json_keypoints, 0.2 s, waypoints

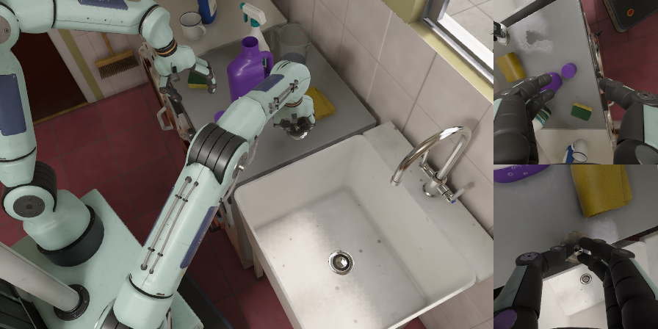R 772 8 949, 21 8 -97, 77 -63 11, 6, tips 0 -15 176, 15 14 177, -15 14 178. L 580 259 1065, 19 -12 -97, -85 47 -22, 83, tips 0 54 176, 15 -52 178, -15 -52 178. Camera 178 -529 1998, 31 43 -85, 75 -66 -6
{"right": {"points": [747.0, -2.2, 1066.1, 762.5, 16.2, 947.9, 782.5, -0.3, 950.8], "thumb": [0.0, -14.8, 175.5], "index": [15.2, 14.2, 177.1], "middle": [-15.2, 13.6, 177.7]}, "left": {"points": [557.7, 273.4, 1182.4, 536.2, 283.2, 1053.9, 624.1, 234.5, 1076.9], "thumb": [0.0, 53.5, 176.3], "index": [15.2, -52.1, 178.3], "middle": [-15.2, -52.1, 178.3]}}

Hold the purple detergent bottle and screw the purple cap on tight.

{"right": {"points": [749.9, -51.5, 1071.1, 767.6, -37.0, 952.9, 782.2, -50.5, 955.1], "thumb": [0.0, 7.4, 164.3], "index": [15.2, -1.7, 169.9], "middle": [-15.2, -5.0, 169.3]}, "left": {"points": [579.7, 265.9, 1165.6, 557.0, 285.8, 1038.4, 638.2, 224.0, 1056.5], "thumb": [0.0, 53.6, 176.2], "index": [15.2, -52.5, 178.3], "middle": [-15.2, -52.5, 178.3]}}
